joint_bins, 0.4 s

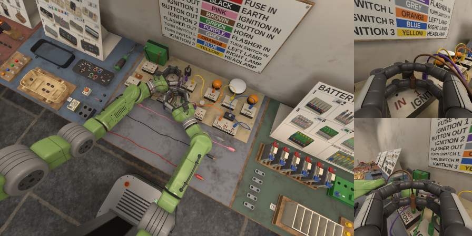R joints 4 -3 44 51 105 -68 22, 660 -21 139, 58 81 -4, 81 -58 0, 0, tips 19 -7 131, 18 4 131, -18 11 130, -18 -11 130. L joints -6 39 -3 39 120 -34 -17, 804 1 70, 83 -56 -6, -56 -83 0, 0, tips 19 6 130, 18 -5 131, -18 -12 130, -18 11 131. Torso joints 720. Base. Camera 361 -210 790, 29 16 -94, 46 -89 -1

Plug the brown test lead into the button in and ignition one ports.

128 126 129 130 128 128 128 0 128 128 128 128 128 128 128 128 128 128 128 128 128 124 132 134 124 129 133 26 128 151 138 128 98 144 128 104 141 128 153 142 128 128 128 128
